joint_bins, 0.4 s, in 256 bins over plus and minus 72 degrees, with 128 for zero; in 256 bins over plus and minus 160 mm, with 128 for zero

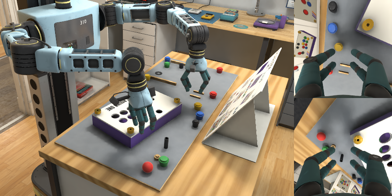R joints 99 27 -97 69 -85 81 71, 609 -143 118, 16 7 -99, -87 49 -10, 36, tips 18 -26 131, 19 26 131, -19 26 131, -19 -26 131. L joints 99 35 -99 72 -84 83 -124, 595 210 104, 10 -2 -100, -94 -34 -8, 36, tips 19 26 131, 19 -26 131, -19 -26 131, -19 26 131. Torso joints 658. Base. Camera 1082 -743 679, -52 68 -52, 78 63 3

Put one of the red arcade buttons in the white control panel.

125 128 131 124 122 117 52 106 128 128 128 128 128 128 128 128 128 128 128 128 119 146 134 119 133 110 145 105 128 128 128 128 128 128 128 128 128 128 128 128 128 128 128 128
